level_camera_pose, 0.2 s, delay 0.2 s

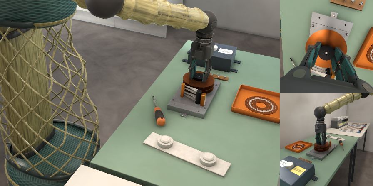R 267 787 1369, 1 100 0, 89 0 -45, 43. Camera 1701, 2 54 84, 100 -3 0
R567697592501600500589500455043

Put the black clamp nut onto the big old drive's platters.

R567697592501600500586500448056
